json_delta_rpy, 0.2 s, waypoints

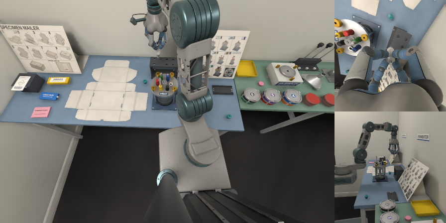R 590 175 294, 1 0 -100, 86 -52 0, 19, tips 0 -19 156, 20 0 156, 0 19 156, -18 0 157. Base. Camera -1 159 754, 40 -2 -92, -6 -100 0

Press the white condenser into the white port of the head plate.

{"arm": {"position": {"x": -60.5, "y": -21.2, "z": 20.9}, "rotation": {"roll": -0.2, "pitch": 0.5, "yaw": 0.0}, "grip": 0.03, "thumb": {"thumb_x": 0.0, "thumb_y": 6.0, "thumb_z": -2.3}, "index": {"index_x": -9.5, "index_y": 0.0, "index_z": -4.6}, "middle": {"middle_x": 0.0, "middle_y": -9.0, "middle_z": -4.1}, "ring": {"ring_x": 10.3, "ring_y": 0.0, "ring_z": -5.3}}}
